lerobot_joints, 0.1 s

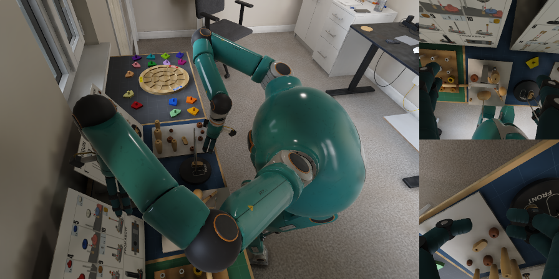R joints 132 45 -90 137 91 -79 37, 321 -44 69, 13 -7 -99, 14 99 -5, 41, tips 0 -29 129, 12 29 131, -12 28 130. L joints 144 87 -89 93 -66 105 -31, 499 322 289, 0 0 -100, 36 -93 0, 126, tips 0 75 145, 12 -74 147, -12 -74 147. Torso joints 354. Base. Camera 258 621 822, 7 -68 -73, -99 -14 4
{"right_j1.pos": 131.8, "right_j2.pos": 45.1, "right_j3.pos": -90.0, "right_j4.pos": 136.9, "right_j5.pos": 90.9, "right_j6.pos": -79.1, "right_j7.pos": 37.1, "right_grip.pos": 32, "right_thumb_x.pos": 0.0, "right_thumb_y.pos": -29.3, "right_thumb_z.pos": 129.1, "right_index_x.pos": 11.5, "right_index_y.pos": 28.5, "right_index_z.pos": 130.7, "right_middle_x.pos": -11.5, "right_middle_y.pos": 28.5, "right_middle_z.pos": 130.5, "left_j1.pos": 144.0, "left_j2.pos": 86.6, "left_j3.pos": -89.4, "left_j4.pos": 92.6, "left_j5.pos": -66.2, "left_j6.pos": 105.3, "left_j7.pos": -30.8, "left_grip.pos": 100, "left_thumb_x.pos": 0.0, "left_thumb_y.pos": 75.1, "left_thumb_z.pos": 145.4, "left_index_x.pos": 11.5, "left_index_y.pos": -74.0, "left_index_z.pos": 146.5, "left_middle_x.pos": -11.5, "left_middle_y.pos": -74.1, "left_middle_z.pos": 146.5, "t1.pos": 353.7, "forward.pos": 0.0, "left.pos": 0.0, "turn_left.pos": 0.0}

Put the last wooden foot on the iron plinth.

{"right_j1.pos": 132.1, "right_j2.pos": 48.7, "right_j3.pos": -91.0, "right_j4.pos": 136.3, "right_j5.pos": 92.5, "right_j6.pos": -80.3, "right_j7.pos": 48.3, "right_grip.pos": 32, "right_thumb_x.pos": 0.0, "right_thumb_y.pos": -29.2, "right_thumb_z.pos": 129.2, "right_index_x.pos": 11.5, "right_index_y.pos": 28.4, "right_index_z.pos": 130.6, "right_middle_x.pos": -11.5, "right_middle_y.pos": 28.4, "right_middle_z.pos": 130.4, "left_j1.pos": 144.1, "left_j2.pos": 86.5, "left_j3.pos": -89.4, "left_j4.pos": 92.6, "left_j5.pos": -66.3, "left_j6.pos": 105.4, "left_j7.pos": -30.8, "left_grip.pos": 100, "left_thumb_x.pos": 0.0, "left_thumb_y.pos": 75.1, "left_thumb_z.pos": 145.4, "left_index_x.pos": 11.5, "left_index_y.pos": -74.0, "left_index_z.pos": 146.5, "left_middle_x.pos": -11.5, "left_middle_y.pos": -74.1, "left_middle_z.pos": 146.5, "t1.pos": 353.1, "forward.pos": -0.3, "left.pos": 0.1, "turn_left.pos": 0.0}
